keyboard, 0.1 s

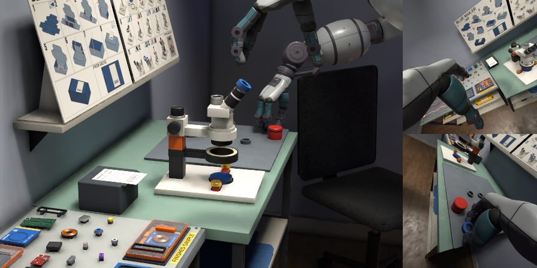R 245 634 2154, 0 100 0, -77 0 -63, 28, tips 21 30 153, 34 80 155, 9 78 154. L 152 236 1268, 0 100 0, 98 0 -22, 119, tips 22 14 152, 30 -130 154, 6 -130 154. Base. Camera 662, 0 30 96, 100 -1 0

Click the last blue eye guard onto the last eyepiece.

R> x15
